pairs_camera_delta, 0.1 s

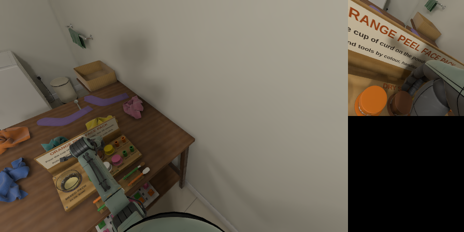R -432 217 865, 1 72 70, -31 -66 68, 56, tips 19 19 149, 31 93 150, 9 94 150, -13 49 79. Base. Head 0 44. Camera 814, 0 -72 -70

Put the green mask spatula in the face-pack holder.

position x=+0 y=-13 z=-12 thumb thumb_x=+0 thumb_y=+0 thumb_z=+0 index index_x=+0 index_y=+0 index_z=+0 middle middle_x=+0 middle_y=+0 middle_z=+0 ring ring_x=+0 ring_y=+0 ring_z=+0 | base forward=+0 left=+0 turn_left=+0.0
